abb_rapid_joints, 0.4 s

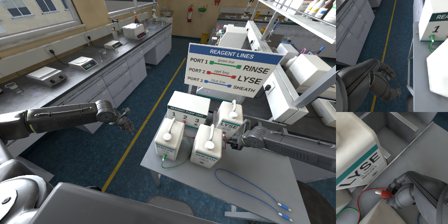R joints 81 60 -118 102 66 -40 149, 497 -251 92, 26 70 -66, 12 -70 -70, 8, tips 11 27 105, 21 48 106, 6 48 105, -9 35 47, -18 35 43. L joints 76 78 -99 121 68 -56 85, 408 273 162, -27 -47 -84, -78 -40 48, 28, tips 13 -19 104, 20 -60 105, 5 -60 105, -9 -34 55, -18 -34 49. Torso joints 871. Base. Camera 130 16 688, 65 13 -75, 20 -98 0
T_ROB_R: MoveAbsJ [81.3,59.9,-117.8,102.1,66.4,-40.1,148.8], vmax, fine, tool0;
T_ROB_R: g_MoveTo 8.1;
T_ROB_R: Set_thumb [11.2,27.4,104.6];
T_ROB_R: Set_index [21.0,48.1,106.1];
T_ROB_R: Set_middle [5.5,48.1,104.5];
T_ROB_R: Set_ring [-8.8,35.5,46.9];
T_ROB_R: Set_little [-18.4,35.3,43.0];
T_ROB_L: MoveAbsJ [75.7,77.7,-99.4,121.1,68.4,-56.1,85.2], vmax, fine, tool0;
T_ROB_L: g_MoveTo 28.2;
T_ROB_L: Set_thumb [12.9,-18.9,104.1];
T_ROB_L: Set_index [19.8,-59.6,105.3];
T_ROB_L: Set_middle [5.1,-59.9,105.3];
T_ROB_L: Set_ring [-8.6,-34.0,55.4];
T_ROB_L: Set_little [-18.5,-33.5,49.2];
Set_torso [870.5];
Set_base [0.0,0.0,0.0];

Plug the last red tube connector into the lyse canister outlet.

T_ROB_R: MoveAbsJ [77.5,60.0,-114.1,95.6,86.9,-37.1,146.4], vmax, fine, tool0;
T_ROB_R: g_MoveTo 0.0;
T_ROB_R: Set_thumb [15.5,51.2,95.6];
T_ROB_R: Set_index [17.3,33.9,100.2];
T_ROB_R: Set_middle [4.6,38.3,99.6];
T_ROB_R: Set_ring [-9.0,35.6,46.6];
T_ROB_R: Set_little [-18.1,35.3,43.1];
T_ROB_L: g_MoveTo 28.6;
T_ROB_L: Set_thumb [12.9,-18.0,104.5];
T_ROB_L: Set_index [20.0,-59.8,105.3];
T_ROB_L: Set_middle [5.5,-60.6,105.3];
T_ROB_L: Set_ring [-8.8,-34.1,54.6];
T_ROB_L: Set_little [-18.2,-33.6,48.5];
